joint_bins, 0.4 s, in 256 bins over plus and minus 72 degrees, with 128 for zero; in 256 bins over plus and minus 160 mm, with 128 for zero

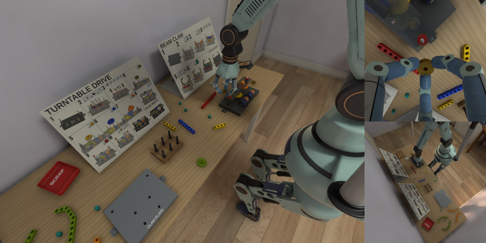R joints 1 14 123 1 33 -107, 369 -8 842, 0 0 -100, -26 97 0, 20, tips 0 -18 145, 17 9 145, -15 9 145. Torso joints 193. Base. Camera 95 562 1355, 46 -46 -76, -76 -65 -6

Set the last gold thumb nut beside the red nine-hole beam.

111 141 108 122 136 167 10 128 128 128 128 128 128 128 128 128 128 128 128 128
